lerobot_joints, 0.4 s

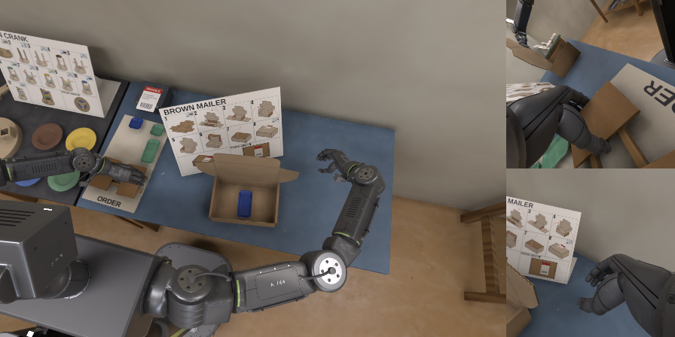R joints 51 66 -49 56 123 -65 -33, 548 -461 191, -7 50 -86, 97 25 7, 28, tips 13 19 104, 18 60 105, 4 60 105, -10 60 103, -23 62 92. L joints 50 70 -90 111 97 -33 -69, 368 219 28, 14 0 -99, 1 100 0, 72, tips 13 0 105, 17 -85 106, 3 -84 105, -11 -83 102, -22 -79 90. Torso joints 783. Base. Camera 133 -323 1098, 35 8 -93, 25 -97 1
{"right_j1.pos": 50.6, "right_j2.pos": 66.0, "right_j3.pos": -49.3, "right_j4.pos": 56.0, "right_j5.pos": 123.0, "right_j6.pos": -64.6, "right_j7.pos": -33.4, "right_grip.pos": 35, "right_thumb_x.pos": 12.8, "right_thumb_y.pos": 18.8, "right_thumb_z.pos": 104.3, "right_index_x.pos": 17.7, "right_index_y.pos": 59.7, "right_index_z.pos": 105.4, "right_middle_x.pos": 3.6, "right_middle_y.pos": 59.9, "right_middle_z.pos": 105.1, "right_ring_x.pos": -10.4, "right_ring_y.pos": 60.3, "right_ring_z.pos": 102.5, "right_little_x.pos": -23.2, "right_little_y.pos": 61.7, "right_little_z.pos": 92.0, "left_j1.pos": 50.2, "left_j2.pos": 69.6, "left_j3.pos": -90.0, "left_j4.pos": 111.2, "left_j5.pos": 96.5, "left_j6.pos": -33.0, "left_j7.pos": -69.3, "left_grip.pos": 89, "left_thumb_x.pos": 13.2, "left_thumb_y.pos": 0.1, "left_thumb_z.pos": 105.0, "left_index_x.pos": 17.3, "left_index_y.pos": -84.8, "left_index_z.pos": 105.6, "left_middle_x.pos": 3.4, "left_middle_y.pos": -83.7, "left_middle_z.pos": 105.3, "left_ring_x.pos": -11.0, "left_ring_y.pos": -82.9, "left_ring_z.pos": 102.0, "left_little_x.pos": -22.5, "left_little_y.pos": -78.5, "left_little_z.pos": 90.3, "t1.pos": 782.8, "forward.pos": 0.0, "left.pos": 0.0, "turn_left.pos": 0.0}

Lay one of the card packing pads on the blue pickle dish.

{"right_j1.pos": 50.5, "right_j2.pos": 66.1, "right_j3.pos": -49.3, "right_j4.pos": 56.0, "right_j5.pos": 123.1, "right_j6.pos": -64.6, "right_j7.pos": -33.4, "right_grip.pos": 35, "right_thumb_x.pos": 12.7, "right_thumb_y.pos": 19.5, "right_thumb_z.pos": 104.6, "right_index_x.pos": 17.7, "right_index_y.pos": 59.8, "right_index_z.pos": 105.5, "right_middle_x.pos": 3.1, "right_middle_y.pos": 60.2, "right_middle_z.pos": 105.4, "right_ring_x.pos": -10.4, "right_ring_y.pos": 60.2, "right_ring_z.pos": 102.6, "right_little_x.pos": -23.2, "right_little_y.pos": 61.5, "right_little_z.pos": 92.0, "left_j1.pos": 54.4, "left_j2.pos": 73.2, "left_j3.pos": -87.4, "left_j4.pos": 119.5, "left_j5.pos": 92.9, "left_j6.pos": -37.5, "left_j7.pos": -60.0, "left_grip.pos": 71, "left_thumb_x.pos": 13.0, "left_thumb_y.pos": -12.5, "left_thumb_z.pos": 105.6, "left_index_x.pos": 17.3, "left_index_y.pos": -77.4, "left_index_z.pos": 107.5, "left_middle_x.pos": 3.9, "left_middle_y.pos": -80.0, "left_middle_z.pos": 105.4, "left_ring_x.pos": -10.0, "left_ring_y.pos": -78.4, "left_ring_z.pos": 102.8, "left_little_x.pos": -23.1, "left_little_y.pos": -81.2, "left_little_z.pos": 88.7, "t1.pos": 782.8, "forward.pos": 0.0, "left.pos": 0.1, "turn_left.pos": 0.0}
